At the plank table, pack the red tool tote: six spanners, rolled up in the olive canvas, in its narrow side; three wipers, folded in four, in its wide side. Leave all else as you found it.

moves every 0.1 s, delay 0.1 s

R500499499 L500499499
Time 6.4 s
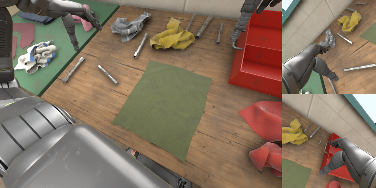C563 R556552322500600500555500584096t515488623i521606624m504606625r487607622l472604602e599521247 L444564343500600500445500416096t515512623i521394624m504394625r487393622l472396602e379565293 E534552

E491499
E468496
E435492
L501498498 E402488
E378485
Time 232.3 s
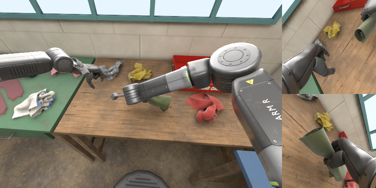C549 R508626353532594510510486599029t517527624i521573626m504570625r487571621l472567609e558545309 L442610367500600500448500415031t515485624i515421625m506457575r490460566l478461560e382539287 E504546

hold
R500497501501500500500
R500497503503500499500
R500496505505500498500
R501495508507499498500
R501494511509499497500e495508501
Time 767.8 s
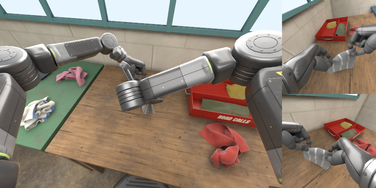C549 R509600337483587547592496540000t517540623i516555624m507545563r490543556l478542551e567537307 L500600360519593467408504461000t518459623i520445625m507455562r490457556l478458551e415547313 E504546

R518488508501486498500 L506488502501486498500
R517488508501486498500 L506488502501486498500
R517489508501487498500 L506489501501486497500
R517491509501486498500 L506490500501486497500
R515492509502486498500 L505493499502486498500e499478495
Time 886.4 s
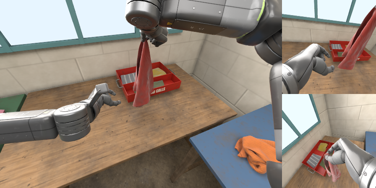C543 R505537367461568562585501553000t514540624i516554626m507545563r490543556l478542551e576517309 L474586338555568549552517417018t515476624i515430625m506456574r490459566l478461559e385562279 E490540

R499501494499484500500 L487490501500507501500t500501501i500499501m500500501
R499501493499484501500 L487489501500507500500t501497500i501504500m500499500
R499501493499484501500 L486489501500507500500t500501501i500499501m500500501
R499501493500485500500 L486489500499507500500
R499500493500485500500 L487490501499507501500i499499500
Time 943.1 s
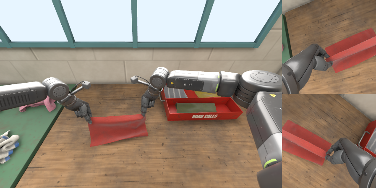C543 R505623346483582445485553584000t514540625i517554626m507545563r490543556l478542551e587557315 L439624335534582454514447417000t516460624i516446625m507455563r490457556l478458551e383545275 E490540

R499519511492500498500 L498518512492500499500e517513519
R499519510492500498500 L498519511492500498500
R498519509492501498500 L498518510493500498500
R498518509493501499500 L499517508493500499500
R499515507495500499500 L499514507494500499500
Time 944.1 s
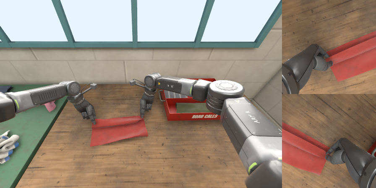C543 R504639354486569429488570570000t514540625i517554626m507545563r490543556l478542551e570568319 L437639343537568437512429430000t516460624i516446625m507455563r490457556l478458551e396558288 E490540

hold
E506507
E521525
E537544
E541549
E530536
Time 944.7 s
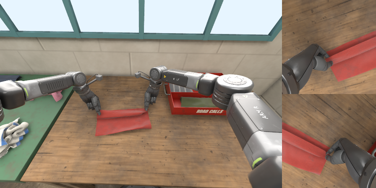C548 R512637354481568430493571571000t514540625i517554626m507545563r490543556l478542551e576567315 L446637348533568435507429430000t516460624i516446625m507455563r490457556l478458551e400557296 E494545

hold
hold
hold
hold
hold
hold
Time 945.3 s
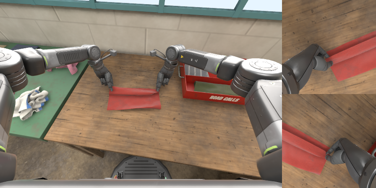C555 R525635354474569432500570571000t514540625i517554626m507545563r490543556l478542551e585564308 L458635355526568432500429429000t516460624i516446625m507455563r490457556l478458551e408554307 E500552

R501500501499500500500 L501499500
R501500503 L501499502499500500500
R500501505498500500500 L500500503498500500500
R500501506 L500501504498500500500
R500501506498500500500 L500501503498500500500
R500499504 L500500502
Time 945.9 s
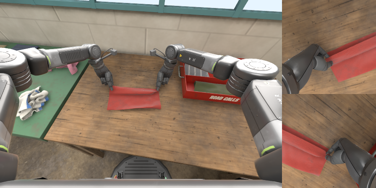C555 R525635356474567430500572569000t514540625i517554626m507545563r490543556l478542551e582565309 L458635356526567430500428431000t516460624i516446625m507455563r490457556l478458551e410555308 E500552

hold
hold
Rt501507498i500492498m500499503r500499501l501499501 Lt500495498i501505498m500500502r500501502l500501501
R501498498t501502499i500497499m500499506r500499504l501499502 L501498498t499501500i500500499m500503505r500501504l501502505
Rt501494499i499505499m500498508r500496507l501498507 Lt499506500i499495500m500501509r500503507l501503506
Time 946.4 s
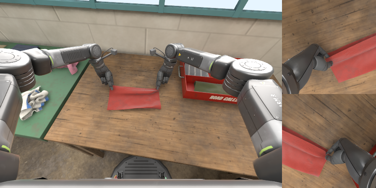C555 R525635357474566430500573568000t514540625i516554626m507544564r490543557l479541552e580566310 L458635357526566430500427432000t516460624i516445625m507455564r490458557l478458551e411556309 E500552

R500498498t501500499i500501499m500499508r500498507 L500497498r500502508l501502506
R500497498t501495500i499507499m499500506 L500497498t500508501i499493501m500500505r500501505l500501504
Rt500498500i499504500m500500502r500500502l500500502 L500497498t500504501i499496501m500500502r500500502
R501497497t500493500i499508500m500501501r500500502 L500497497t500506500i499495500m500500502r500500501l500500501
R501497497t500497500i500503500l500499501 L500497497t500502500i500498500r500500501
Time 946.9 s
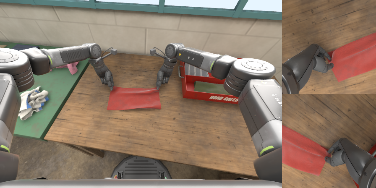C555 R525635357474566430500573568001t515535624i516559625m506543574r490540565l479540559e580565310 L458635357526566430500427432005t515468625i515438626m507457573r490460565l478461559e411556309 E500552

R500496499t500493500i499507500 L500497499t500505500i500495500
R500496501t500497500i499503500 L500496501t500502500i500498500
R500495505t500495500i499505500 L501495505t500503500i500497500
R500494508i500503500 L501494508
R500493511 L500493510
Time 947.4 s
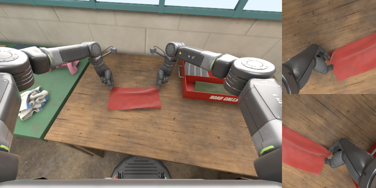C555 R525633358474566430500573568012t515528624i515566625m507544574r490540566l479539559e580565310 L458633358526566430500427432012t515473624i515434625m507456574r490460566l478461559e411555309 E500552

R500492511 L500491511
R500488510 L500487510
R500483508 L501483509
R501480507 L501480508
R501479506 L500480506e509490504
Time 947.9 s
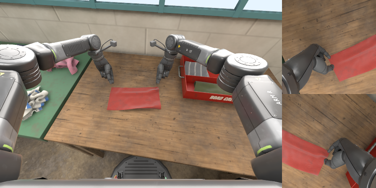C555 R525627364474566430500573568015t515526624i515567625m507544574r490540566l479539559e574563311 L458627363526566429500427432013t515473624i515433625m507456574r490460566l478461559e416555310 E500552

R500483505 L500483504
R500489503 L500489502
R500495500 L500494501
R500497499
hold
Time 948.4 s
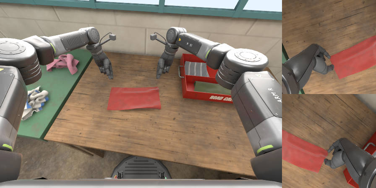C555 R525622366474566430500573568015t515526624i515567625m507544574r490540566l479539559e572560312 L458621366526566430500427432013t515473624i515433625m507456574r490460566l478461559e418551311 E500552

hold
hold
R500499497501501500500 L502499499501501500500t500501500
R500498495502503499500t500498500i500502500 L503498499502503499500t500502500i499498500
R500497492504507499500 L505497499503506498500
R499496489506510499500t501497500i500503500 L507496499505508497500i500498500
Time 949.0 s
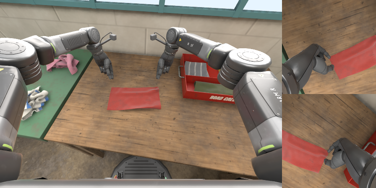C555 R525621365473567431502572569015t515526624i515568625m507544574r490540566l479539559e574559312 L459621366525567430498428431014t515474624i515433626m507456574r490460566l478461559e418551311 E500552

R498495485508512499500 L509495499507510496500t500502500i500498500
R498494483509513499500t500497500i500503500e532487489 L510495500508511495500i500498500
R498495483510514499500 L510495500508511495500t501503500i500497500
R497495483510515499500t500497500i500503500 L511495500508511495500i500498500
R496496483509515499500 L510495500508511495500t500504500i500497500
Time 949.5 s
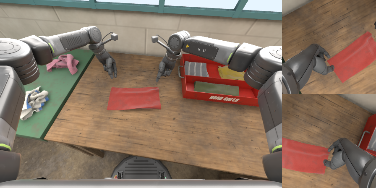C555 R524620360462577448519561577021t515522624i515572625m507544574r490540566l479539559e590554307 L463620367518573434480437425019t515477624i515429626m507456574r490460566l478461559e416551311 E500552

R496495483509514499500t500497500i500503500 L510495500508512495500t500502500
R496495482509514499500 L510495500508512495500t500504500i500496500
R496494483509514499500t500497500i500503500 L510495500508512495500t500502500i500498500
R496495483509515499500t500497500 L510495500508512495500t500504500i500497500
R496495483509515499500t500497500i500502500 L510495500508511495500t500502500
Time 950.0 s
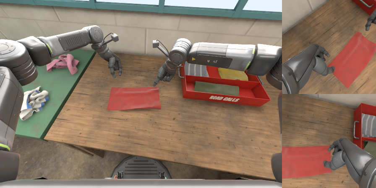C555 R521618352453584473540547578026t515519624i515576625m506544574r490540566l479539559e599549302 L468618367511581442459451423025t515481624i515425626m507456574r490460566l478461559e414551310 E500552

R495497483508515499500t500497500i500502500 L510496499507511495500t500503500i500497500
R493498483508515498500i500503500 L510497498507512494500
R490500485508515497500t500497500 L510500497506513494500t500503500i500497500e501504500
R488502486507515497500i500502500 L510502496505514494500i500498500
R485504487505515496500t500497500i500502500 L511504495503515494500t500502500i500498500
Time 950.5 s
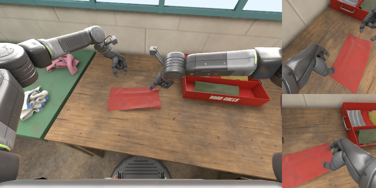C555 R518617345452588500562534571032t515515624i515579625m506544574r490540566l479539559e598548303 L473617368508586450438465429031t515485624i515421626m507456574r490460566l478461559e413553310 E500552

R483506488504516495500i500502500 L512505493502515494500t500502500
R482506488504516495500t501498500i500503500 L512506492502515494500i500499500
R482506488505516495500 L511506493502515493500t500502500i500498500
R481506488505516495500t500498500i500502500e458506513 L511507492502515493500
R482507489504516495500t500498500i500502500 L511507492502515494500
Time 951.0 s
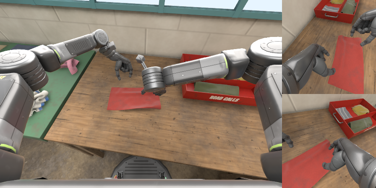C555 R510621340463591520582522553037t515511624i515583625m506544574r490540566l479539559e581551311 L479620365505588453418476448034t515487624i515419626m507456574r490460566l478461559e417559311 E500552

R482507489504516495500t500497500i500502500 L512506492502515494500
R482507488505516495500i500502500 L512506492502515494500t500501500i500499500
R482507488505516495500t500497500i500502500 L512506493502515494500
R481507489504516495500i500502500e457510500 L512507493502515494500t500502500i500498500
R481507489504516495500t500498500i500503500e460516497 L512507492502515494500i500499500
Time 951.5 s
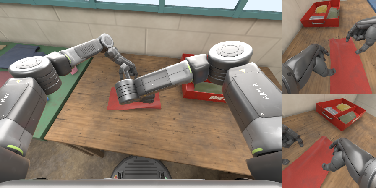C555 R501625335479591536595510528042t515508624i515585625m506544574r490540566l479539559e559556315 L485624361502589455405488472037t515489624i515417626m507456574r490460566l478461559e424565312 E500552

R482506489505515495500t500498500i500502500e464524494 L511506492502515494500i500499500
R485506489504513496500i500502500 L510505493501514495500
R487505491504512497500t500498500 L510504494501512496500
R491503494503509498500i500501500e477502495 L508503495501508497500
R494502496502506498500e484497497 L505502497501505498500
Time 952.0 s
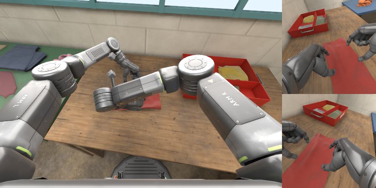C555 R492628331497589546600501503046t516505624i515589625m506544574r490540566l479539559e541565312 L490628358500590457400498497039t515490624i515416626m507456574r490460566l478461559e435569313 E500552

Re492497499 L502500498
L501499498500501500500
hold
R501499499
hold
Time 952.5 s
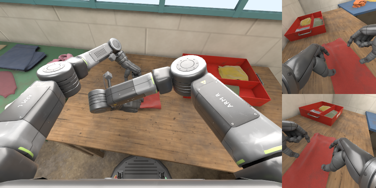C555 R491629330502588547600500498047t515505624i515589625m506544574r490540566l479539559e536564311 L491629358499591458400500502039t515490624i515416626m507456574r490460566l478461559e437570313 E500552

R500501499
R500505500
R501510501501500500500e501510498
R501513501502500500500e501517496
R501514501502500500500e500517496
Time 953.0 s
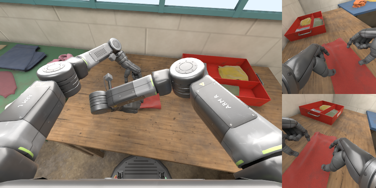C555 R491632330501588548600500498047t515505624i515589625m506544574r490540566l479539559e536566311 L491629358499591458400500502039t515490624i515416626m507456574r490460566l478461559e437570313 E500552

R501513501502500500500e500514496
R501511500e500511497
R501507499e500509498
R501505499e500507498
R501504499e500506498
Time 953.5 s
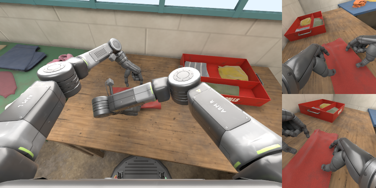C555 R491638331502587550600499498047t515505624i515589625m506544574r490540566l479539559e536573309 L491629358499591458400500502039t515490624i515416626m507456574r490460566l478461559e437570313 E500552

R501503499e500504499
R501502499
Rt499500500
hold
Rt499504500i500496500
Rt499510500i500490500m500500498r500500498l500501498
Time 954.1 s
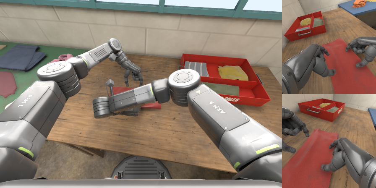C555 R491639331501587550600500498047t516504624i515589625m506544574r490540566l479539559e536575309 L491629358499591458400500502039t515490624i515416626m507456574r490460566l478461559e437570313 E500552

R501501499t500517500i501484500m500500497r500500497l500500497
Rm500500497l501500497
Rt499511499i500490499m500500497r500500497l501501497
Rt499507499i500494499m500500497r500500497l501501498
Rt499503499i500497499r500500498l500500499
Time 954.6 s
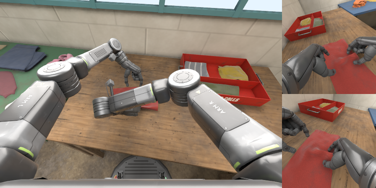C555 R491639331501587550600500498023t517520624i516573625m506544570r490540562l479540556e536575309 L491629358499591458400500502039t515490624i515416626m507456574r490460566l478461559e437570314 E500552

Rt498497500i499503500m500500501r500500501l500500501
Rt498492501i499509501m500500505l500499504
Rt498490501i499510501r500500502
Rt498490501i499510501r500500502l500500503
Rt498491500i499508500r500500502
Ri499506500r500500502l500500501
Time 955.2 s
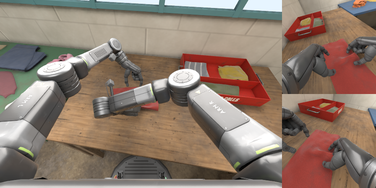C555 R491639331502587550600499498032t516515624i515579625m506544574r491540564l479539559e536575309 L491629358499591458400500502039t515490624i515416626m507456574r490460566l478461559e437570314 E500552

Rt497494500
Rt499504500i500497500
Rt500514499i501488499m500500498r499501499l500500498
Rt500522497i501480498m500500497r500500497
Rt500524496i502479497m500500497r500500497l501500497
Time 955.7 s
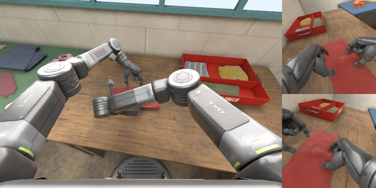C555 R491639331501587550600500498028t517518624i516577625m506544573r490540565l479539559e536575309 L491629358499591458400500502039t515490624i515416626m507456574r490460566l478461559e437570314 E500552

Rt500517496i501485497m500500497r500500497
Rt499507499i500494499m500500497r500500497l501501497
Rt499496502i499504502m500500497r500500497
Rt499494503i499506502m500500499r500500499l500500499
Rt499490503i499509502m500500502r500500502l501500502
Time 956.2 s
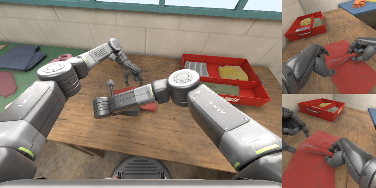C555 R491640331502587550600499498003t516535622i516561623m507544568r490540560l479540555e536575309 L491629358499591458400500502039t515490624i515416626m507456574r490460566l478461559e437570313 E500552

Rt499487502i499511502m500501503r500500504l500500503
Rt499487501i499510501m500501504r500499503l500500503
Rt498488501i499508501m500500502r500500502
Rt498491500i499507500m500499504r500500502l500500502
Rt498492500
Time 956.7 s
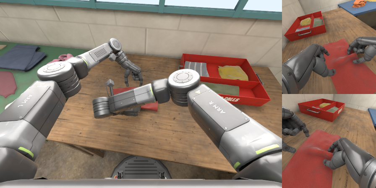C555 R491639331502587550600499498022t516522624i516572625m507545572r491540564l479540558e536575309 L491629358499591458400500502039t515490624i515416626m507456574r490460566l478461559e437570314 E500552

Rt498494500i499505500l500499501
Rt499503500i500499500
Rt500513499i501490499m500500498r499501499l500500499
Rt501521496i502482496m500500497r500500497l501500497
Rt501521495i502481495m500500497r500500497
